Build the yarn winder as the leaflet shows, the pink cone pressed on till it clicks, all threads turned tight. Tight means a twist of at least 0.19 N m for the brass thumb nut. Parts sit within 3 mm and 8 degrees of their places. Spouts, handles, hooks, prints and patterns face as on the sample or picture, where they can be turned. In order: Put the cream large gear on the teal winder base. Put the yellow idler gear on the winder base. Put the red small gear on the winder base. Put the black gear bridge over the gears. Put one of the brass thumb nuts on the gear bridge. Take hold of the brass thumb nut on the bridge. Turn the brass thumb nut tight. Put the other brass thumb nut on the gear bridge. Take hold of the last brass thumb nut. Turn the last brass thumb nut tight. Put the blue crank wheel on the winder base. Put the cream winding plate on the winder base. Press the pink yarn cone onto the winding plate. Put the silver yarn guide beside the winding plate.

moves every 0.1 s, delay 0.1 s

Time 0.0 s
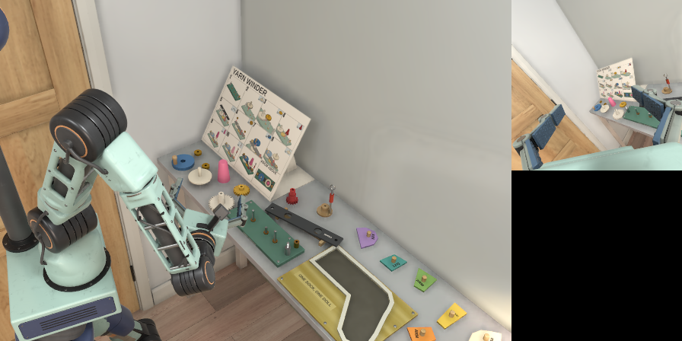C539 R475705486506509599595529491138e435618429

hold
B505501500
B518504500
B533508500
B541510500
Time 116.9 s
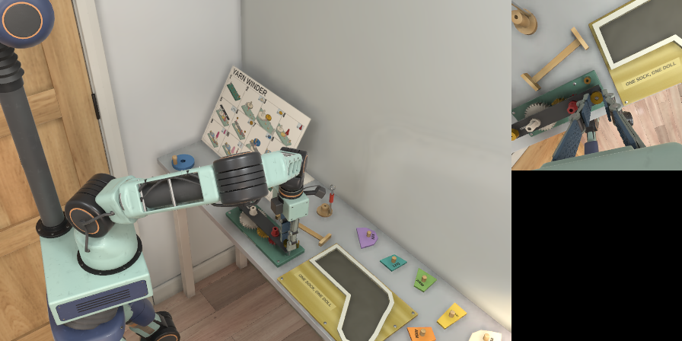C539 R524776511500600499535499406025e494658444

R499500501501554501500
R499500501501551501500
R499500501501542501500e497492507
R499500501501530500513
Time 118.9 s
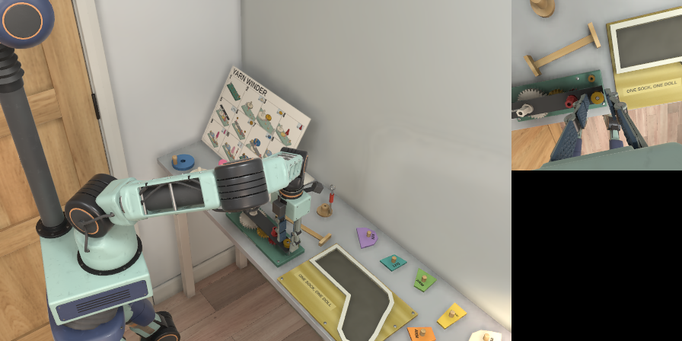C539 R524776511499600499572500431038e495662441

R500500500501447500500e503514491
R500500500501447500500
R500500500500448500500
R500500500500447499500e502512494
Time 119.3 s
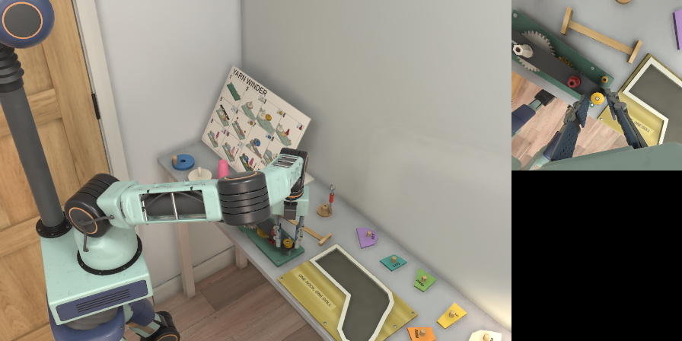C539 R524776511499600500600501503038e496667438

R500500500500448499500
R500500500500448500500
R500500500500448500500e502511496
R500500500500448500500
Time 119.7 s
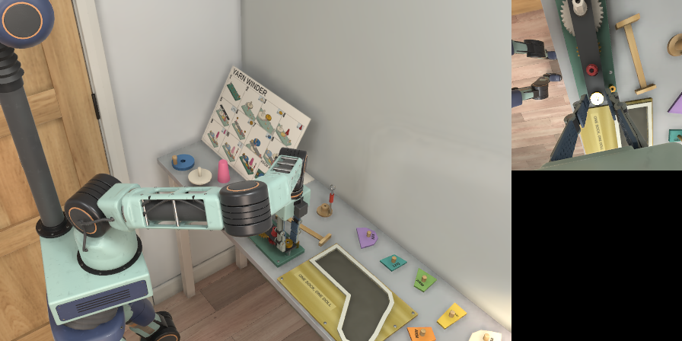C539 R524776511499600499567501574038e497671436

R500500499500450500500
R500500501500458500500
R500500501500471500500e501507498
R500500500500485500500
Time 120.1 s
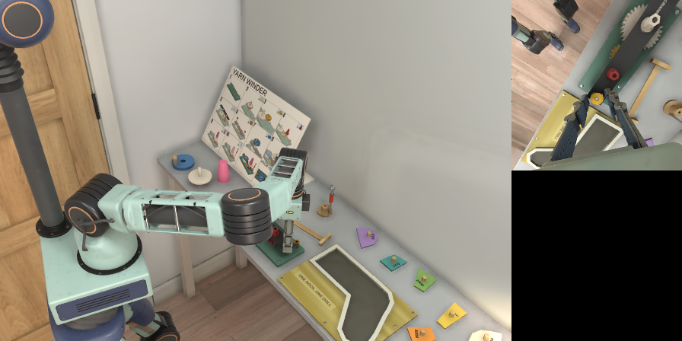C539 R524776511499600500501500600038e497675434

hold
hold
R500500500500501500480
hold
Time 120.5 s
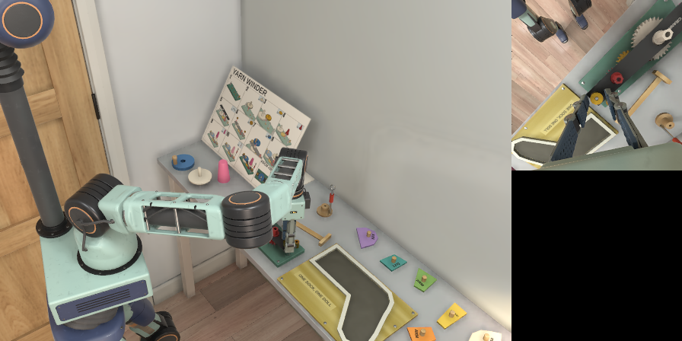C539 R524776511499600499488500599038e497676434

R500500500500500500500
hold
hold
hold
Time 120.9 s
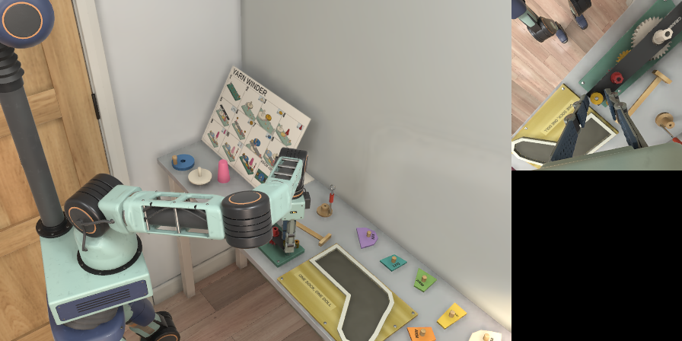C539 R524776511499600499488500599037e497676434

hold
hold
hold
hold
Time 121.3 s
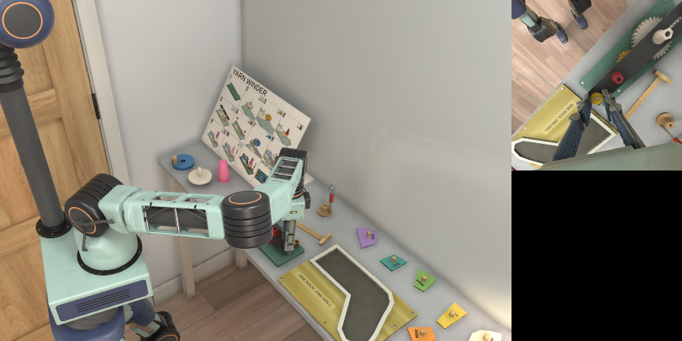C539 R524776511499600499488501599025e497676434

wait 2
R500500501500511500500
R500500501500524500500
R500500501500538500500
R500500500500548500500e499494502
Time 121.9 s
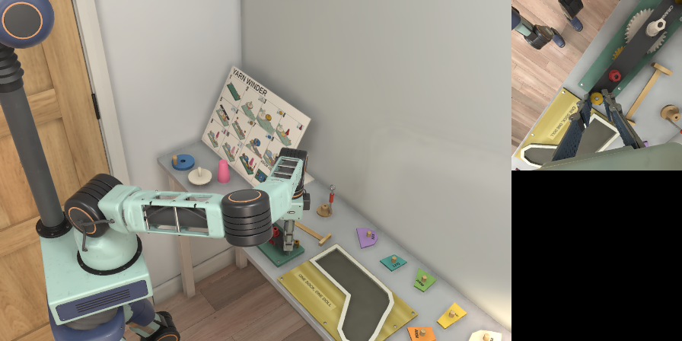C539 R524776511499600499506501600025e497675434

R500500500500552500500
R500500500500553500500
R499500500500553501500e499492504
R499500500500553501500
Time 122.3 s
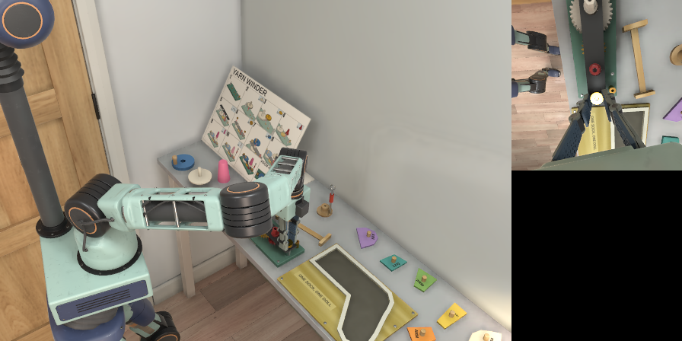C539 R524776511499600500574501567025e497671436

R499501500500553501500
R499501500500554501500e499492506
R499501500500554501500
R499501500500553501500
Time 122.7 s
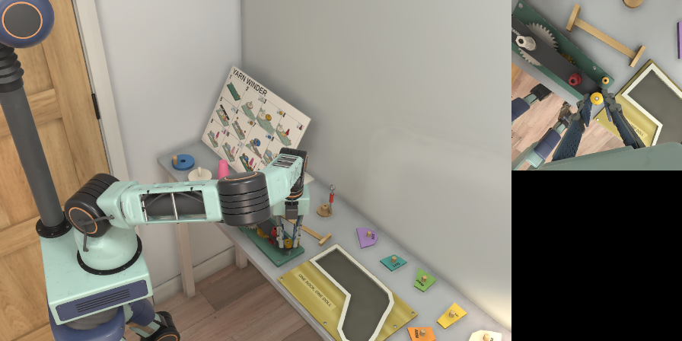C539 R524776511499600500600501493025e496666438

R499501500500553501500e498490507
R499501500500554501500
R499501500500554501500
R498501501500554501500e497489508
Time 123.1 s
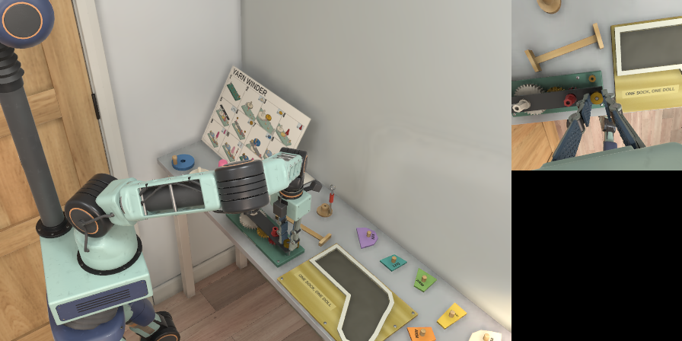C539 R524776511500600499563500423025e495661442

R498501501500554501500
R498501501501553501500
R498501501501553501500
R498501501501553501500e496489510
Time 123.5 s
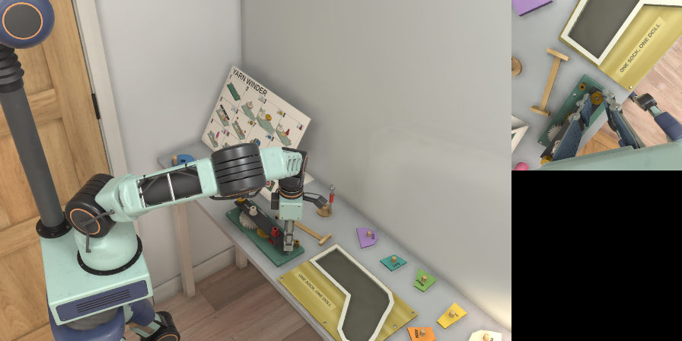C539 R524776511500600499487499401025e493655447

R498501501501554501500
R498501501501554501500
R498501501501553501500
R498501501501551501500e496490512
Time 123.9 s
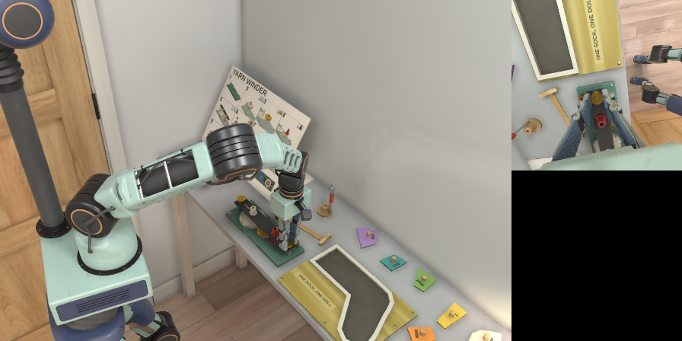C539 R524776510499600499419499442025e491649453

R498501502500542501500
R498501502500530500500
R499501502500517500500
hold
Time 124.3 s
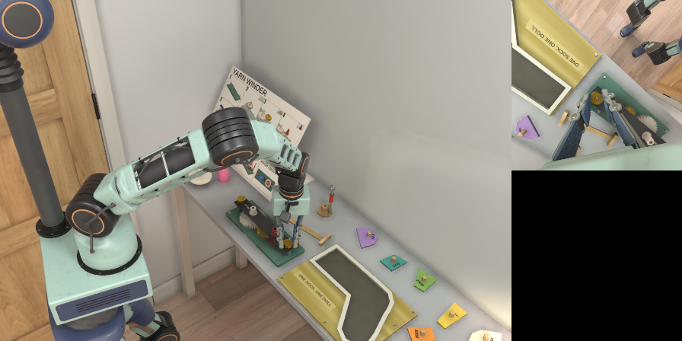C539 R524776510499600499400499500025e489645458

R499501501
R499501501501502501500
hold
hold
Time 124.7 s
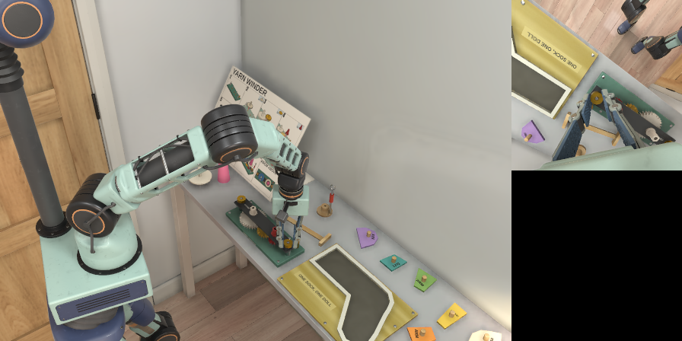C539 R524776510500600499400500505025e489644459

R499501501500507501500
R499500501500513501500
R499500501500515501500
R499500500500515500500
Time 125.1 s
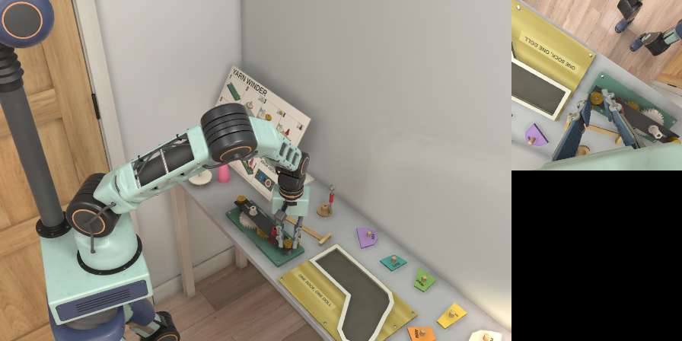C539 R525776510499600499401499513025e489644459

R499500500500511500500
hold
hold
R499500500500502501512
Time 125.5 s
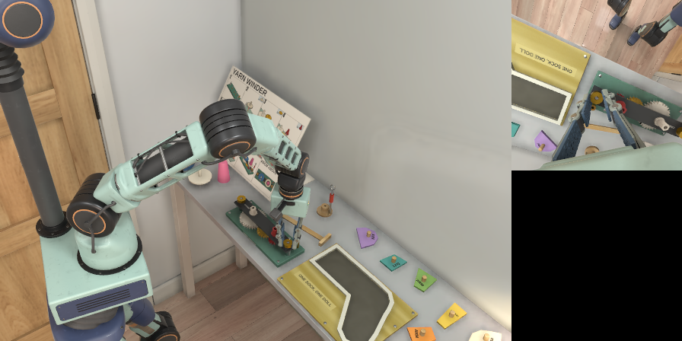C539 R525776510500600499403500525025e488643461

hold
hold
hold
hold
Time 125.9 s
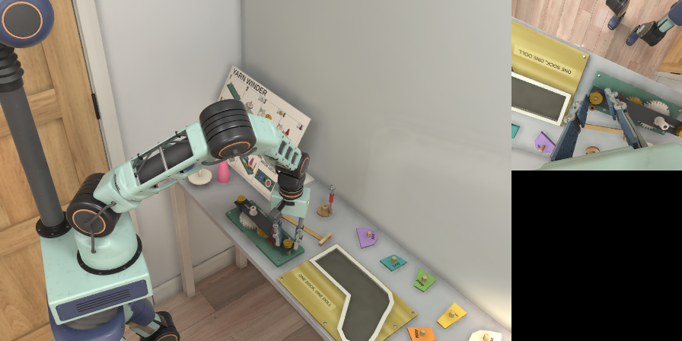C539 R524776510499600499404499526038e488643461

hold
R496499505499496500540
R490498512498491500540e500500506
R481496523497482500540
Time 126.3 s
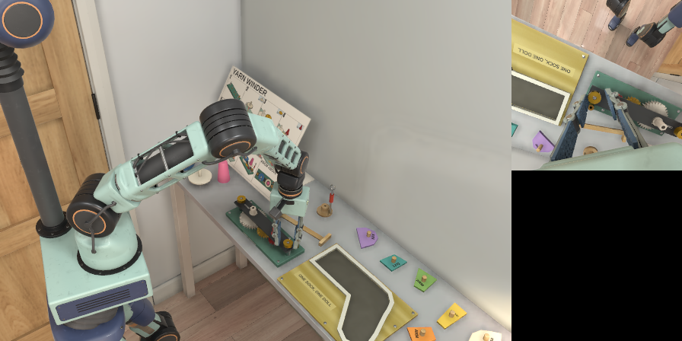C539 R523775512499600498403499523043e488643461

R472495533496475500540
R464492546496469500532
R462491546494466499500
R463492545494466498500e496502538
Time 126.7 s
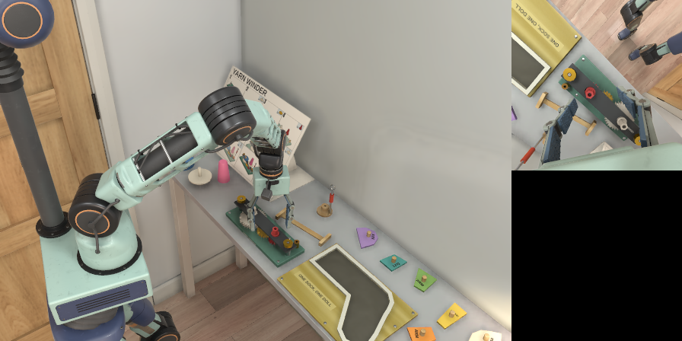C539 R511773527501600491401500483096e488643471

R463493545494466498500
R462493547494465497500
R462493547495465496500
R463493546496466496500
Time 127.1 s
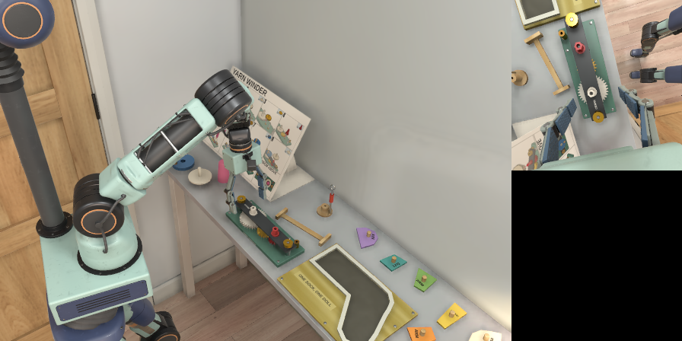C539 R495769548512598485424499435096e485643489

R463492545497467495500e487505536
R463492547498466494500
R463493546498466494500
R463493546499466494500
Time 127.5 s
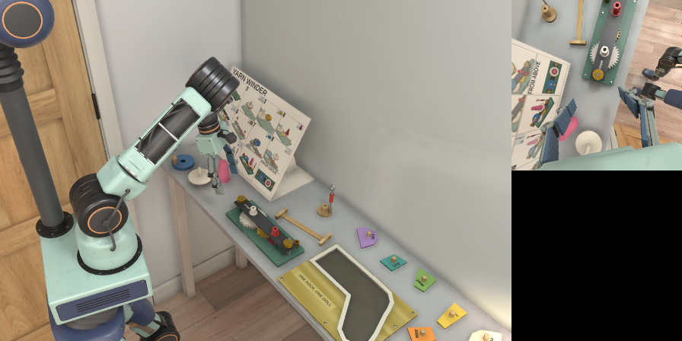C539 R479766569526596490467499406096e479645506

R463492547500466494500
R463492546501466494500e482505524
R462493547502465494500e483506522
R463493546503466494500e484505519
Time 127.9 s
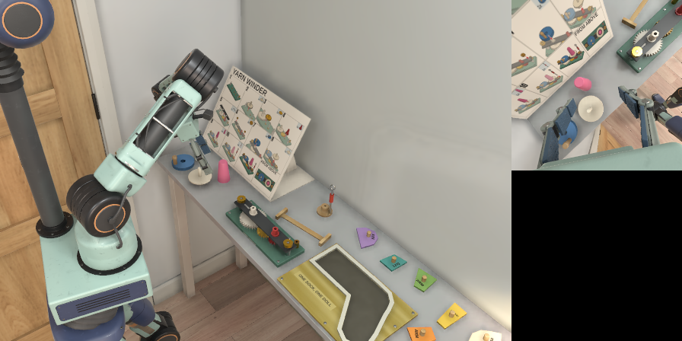C539 R463763590536593506520498402096e470647519

R462493547503466494500e485505518
R463499546504467495500e488509517
R464508544505468496500
R474524531504476497500
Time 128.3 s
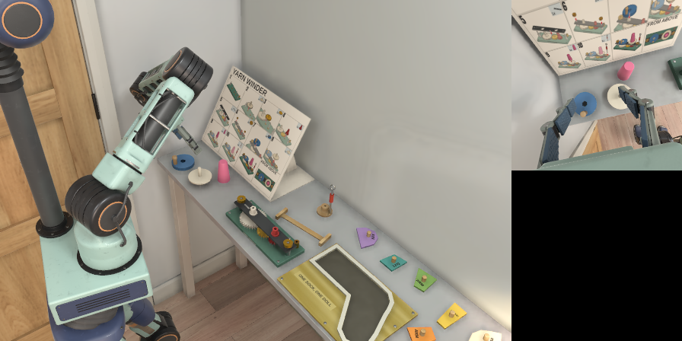C539 R447762611535589528566498425096e463650528

R485536519503486498500
R494533509502494500500
R499522502
R501510499
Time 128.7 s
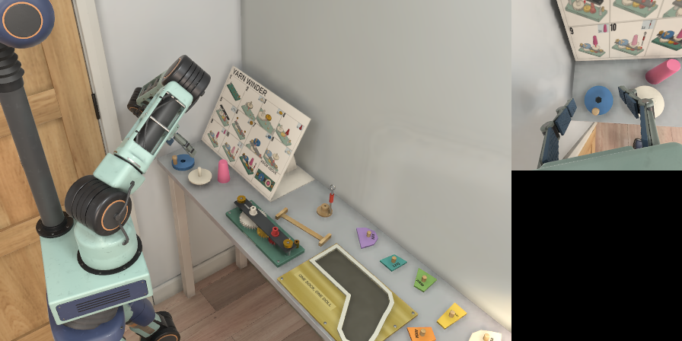C539 R441774618531588537579498439096e461659536

hold
hold
hold
R500506501
R500512502
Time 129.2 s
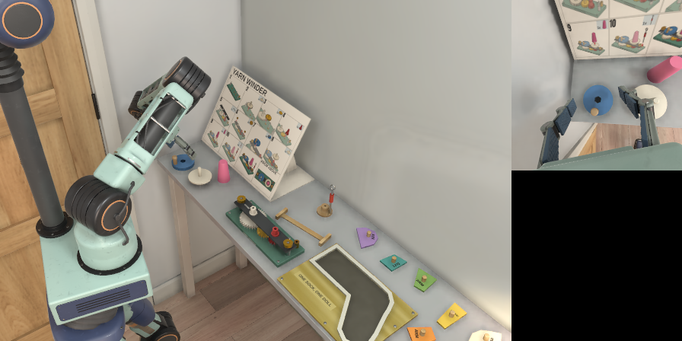C539 R441776618531588537579499438096e461661536

R499520502499500500500
R499524501
R499521500e500516507
R500513500e501511504
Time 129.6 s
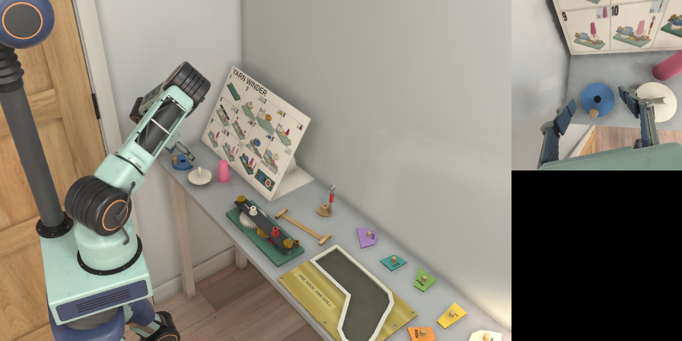C539 R440784619530588536579498439096e460666539

R501506500e501504501
Re501502500
hold
hold
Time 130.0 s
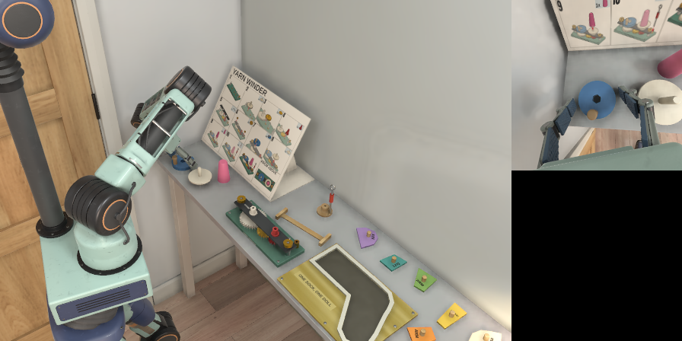C539 R440788619530588537579498439096e461669540

R500499500500500500472
hold
hold
hold
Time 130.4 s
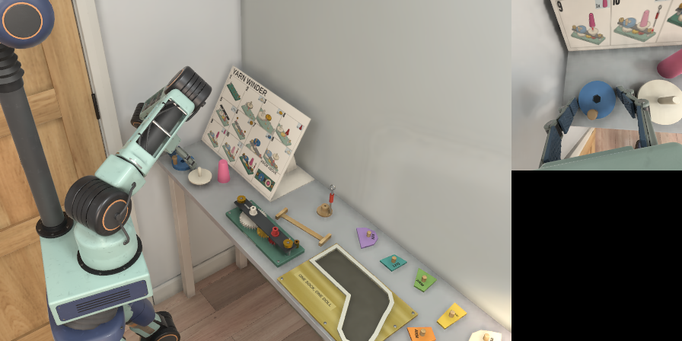C539 R440787619530588537579498439082e461669540

hold
hold
hold
hold
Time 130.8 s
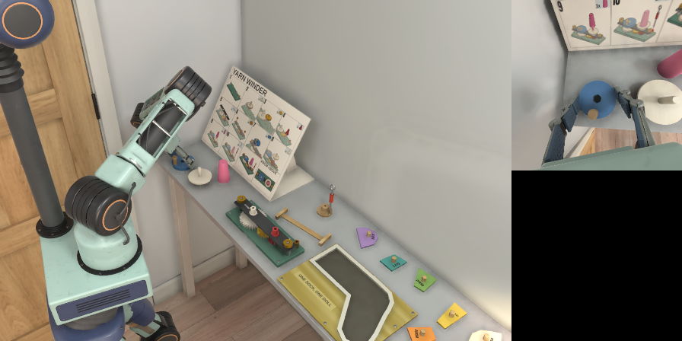C539 R440787619530588537579498439077e461669540

R500493500
R501484498
R503471493
R506461487500499500500
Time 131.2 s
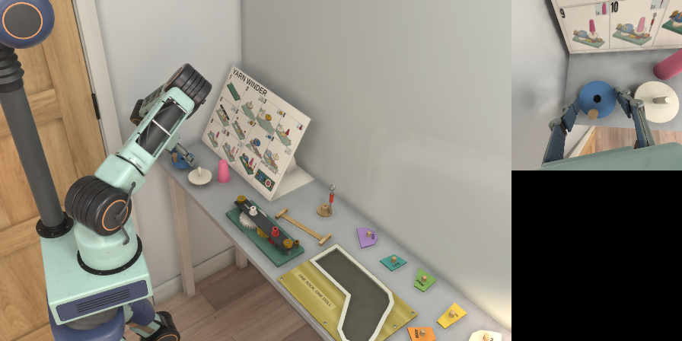C539 R441783618530588537579498438077e461666539

R512464474500498500500
R517473462500498500500
R522486456499498500500e518473465
R523495454499497500500
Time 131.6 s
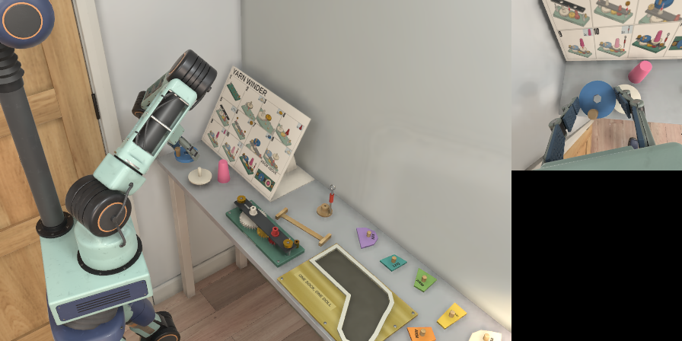C539 R446769605529588538580499441077e465651527

R526499453499497500500
R527499453499497500500
R529500455499498500500
R531500457500498500500e514486460
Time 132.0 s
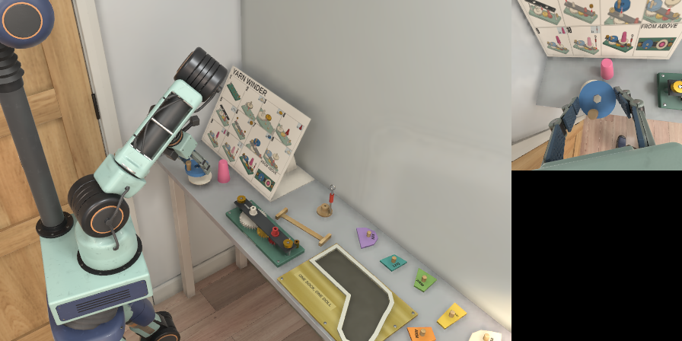C539 R457768584527588539583499445077e472642511

R533500459500497500500e513488459
R536499461499497500500e509488459
R538499464499497500500e505489460
R540499465
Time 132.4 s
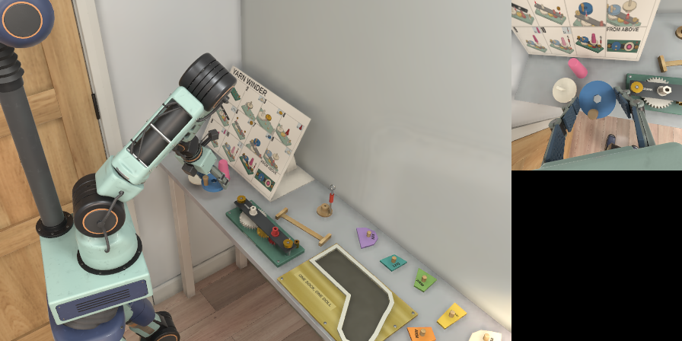C539 R472767566524588540586500448077e477636492

R542499467500498499500
R541500469500497499500
R542500470
R539501472499498500500
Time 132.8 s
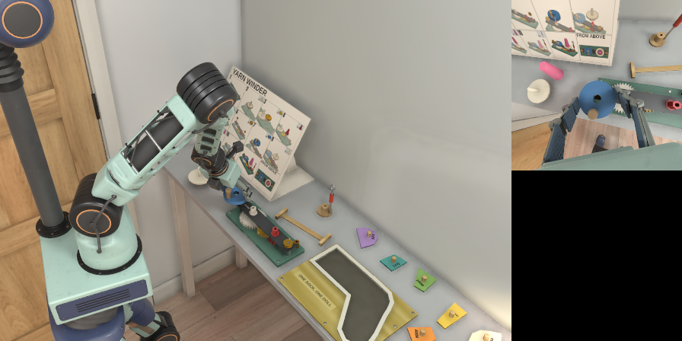C539 R489767551523588541588500452077e478632475

R527503481
R516505489500499499500
R507504495
hold
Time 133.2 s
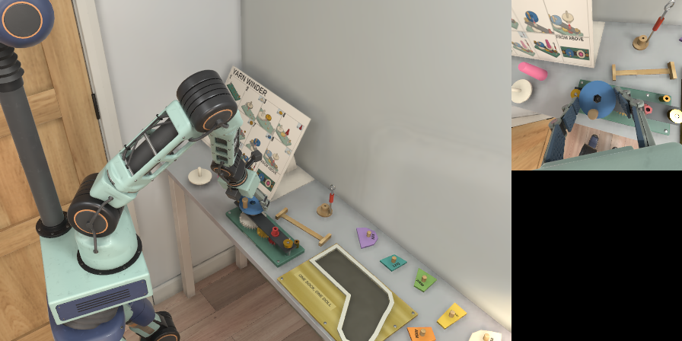C539 R499769543522588541589500454077e479632468

hold
hold
R499501499501502500500
R499502499503503499500
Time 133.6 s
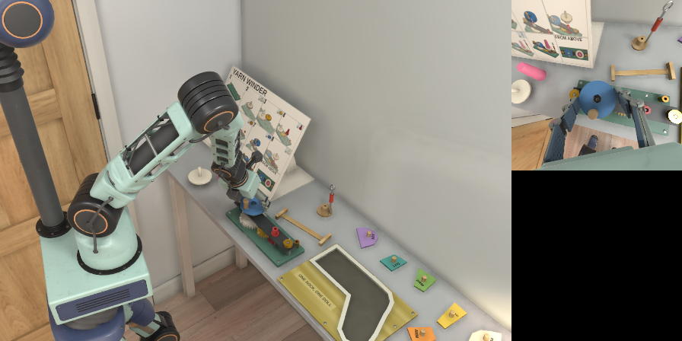C539 R499769543522588541588500453077e479632467

R498503498505505498500
R498504498506506497500
R499504499505505497500
R500503500503502499500
